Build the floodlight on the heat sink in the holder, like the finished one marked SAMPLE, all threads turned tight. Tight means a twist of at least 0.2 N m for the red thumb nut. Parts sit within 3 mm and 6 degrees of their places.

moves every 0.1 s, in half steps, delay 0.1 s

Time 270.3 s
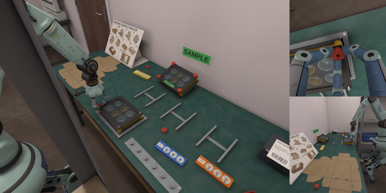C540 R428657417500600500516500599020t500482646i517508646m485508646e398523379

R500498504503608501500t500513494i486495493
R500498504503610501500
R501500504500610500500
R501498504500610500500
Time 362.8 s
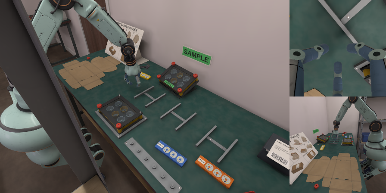C540 R478653468508599513450515415041t500472646i525514646m476514647e417529441

R521506603507502495500
R521506603507502495500
R521506603507502495500
R521506601507502497500
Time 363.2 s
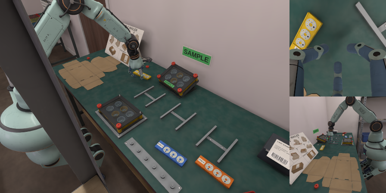C540 R482654488511598516449519416041t500472646i525514646m476514647e419534448

R521506603507502497500
R523506602507502495500
R521506603
R521504601505502496500
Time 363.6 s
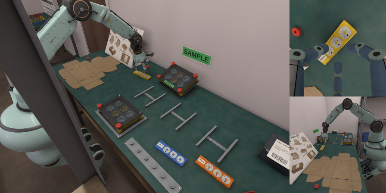C540 R487656511513597520448524418041t500472646i525514646m476514647e422544458

R521504601507502495500
R521506601507502495500
R520512587507502495500
R513522563
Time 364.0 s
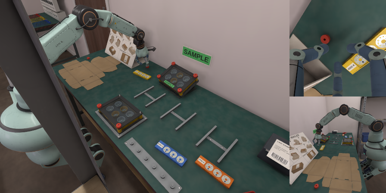C540 R492657533515596522447527420041t500472646i525514646m476514647e424558468

R509522535504500499500
hold
R501502502
hold
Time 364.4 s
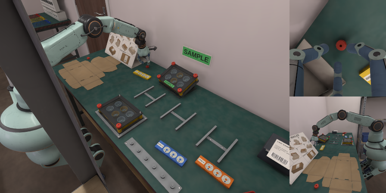C540 R494660543517596524447530420041t500472646i525514646m476514647e425567472

R500500500
R505506502
R510520505
R512528508
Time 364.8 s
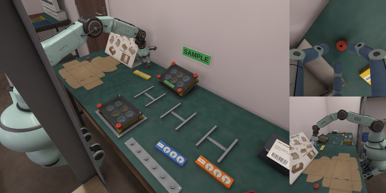C540 R494661543517595525447530421041t500472646i525514646m476514647e425568472

R510528509
R509524507
R507520506
R504512505
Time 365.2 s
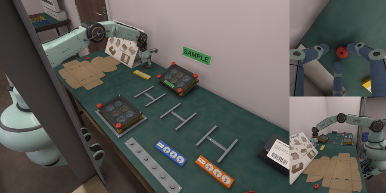C540 R497667544516596525447530420041t500472646i525514646m476514647e427576474

R501506504
hold
hold
hold
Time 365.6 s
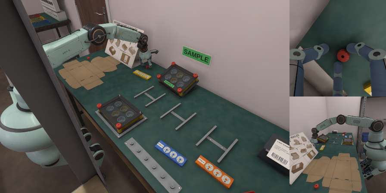C540 R497668545517595525447530421041t500472646i525514646m476514647e427579474

R500502500
R500506500
R500506500
R500506500
R500506500
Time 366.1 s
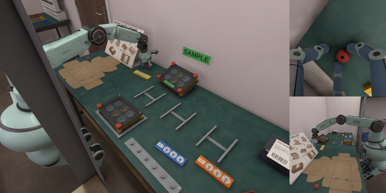C540 R497669545517595525447530421041t500472646i525514646m476514647e427579474

R500506500
R500500500
hold
hold
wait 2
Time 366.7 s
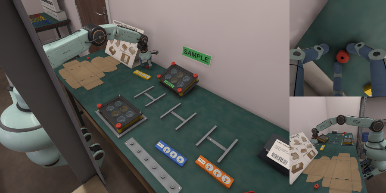C540 R497669545517595525447530421040t500472646i525514646m476514647e427579474

hold
R502498499
R502496499t500504500i496498500m503498500
R502496499t500502500i496498499m504498499
Rt500505498i493496497m508495497
Rt500501500i499500500m502499500
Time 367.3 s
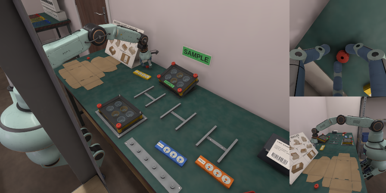C540 R498669545517595525447530421035t500474646i522512646m478513646e427579474

Rt500504499i496498499m504497498
Rt500503499i496498499m504498498
Rt500504499i495497498m505497498
Ri495498499
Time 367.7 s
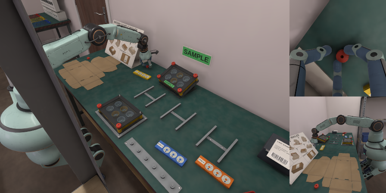C540 R498669545517595525447530421027t500478645i520511645m481510645e427579474

Rt500500501i497499500m503500500
R500502500t500501500i496499499m504499499
R500504500
hold
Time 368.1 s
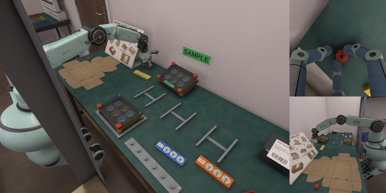C540 R498669545517595525447530421026t500480645i519510646m481509645e427579474

hold
hold
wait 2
R495500493
R491500486
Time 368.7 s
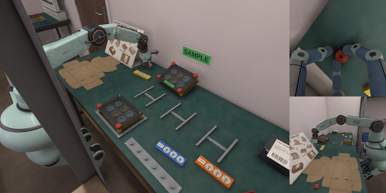C540 R498669545517595525447530421025t500480645i519509645m481508645e427579474

R489498483
R489498483i496500499
hold
Rm504500499
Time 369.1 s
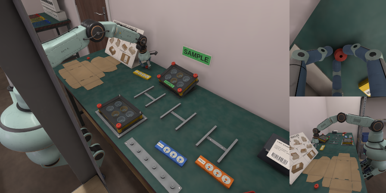C540 R495669542517595525447530421024t500480645i519509645m482508645e427573473

R500500500t500497501i499501500m501502500
Rt500493502i503504501m496505501
Rt500490502i507506502m493506502
Ri507506501m493506501
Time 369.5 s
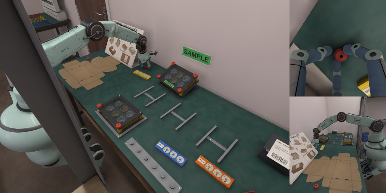C540 R495669541517595525447530421028t500478646i520510646m481509645e427572473

hold
Ri502501500
hold
hold
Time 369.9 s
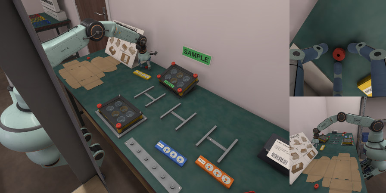C540 R495669541517595525447530421044t500470647i526515647m474515646e427573473

hold
R500478500
R500456500
R497444499499494498500
R497444497496482495500t500503500i497498500m503498500
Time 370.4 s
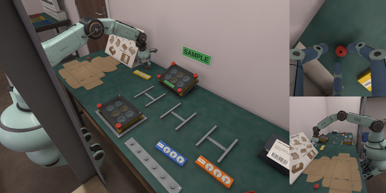C540 R495663541517595525448530420044t500470647i526515647m474515646e426570472

R497454497491456488500t500505498i494496498m505497498
R497462497487432483500t500502500i498499500m502498500
R495460498484420480500t500506498i493496497m506496498
R495454498485418478500t500499501i501501501m498501501
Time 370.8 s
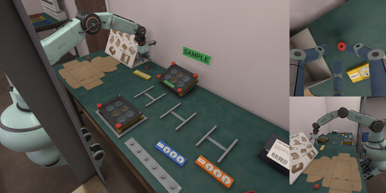C540 R494653541517595525485527405036t500473646i522513646m477513646e424563470

R494452496485418478500m499501501
R496454495483418478500
R496454495484418480500
R494452496486418480500
